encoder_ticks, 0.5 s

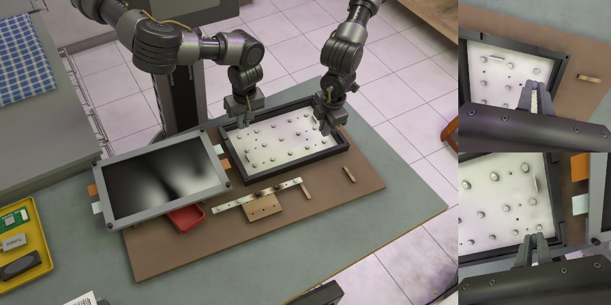R joints 97 -10 -111 92 -68 7 14, 436 54 88, -1 0 -100, -2 -100 0, 11. L joints 98 31 -115 92 -68 6 59, 557 270 88, 1 0 -100, 100 -2 0, 11. Torso joints 777. Base. Camera 1171 -296 1053, -55 22 -81, 39 92 -1
3155,1933,786,3099,1278,2124,2205,11,3161,2402,734,3091,1269,2113,2720,11,777,0,0,2048

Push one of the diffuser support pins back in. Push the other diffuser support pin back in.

3115,1866,745,2934,1302,2147,2120,0,3118,2380,745,3154,1282,2057,2801,0,778,0,0,2048
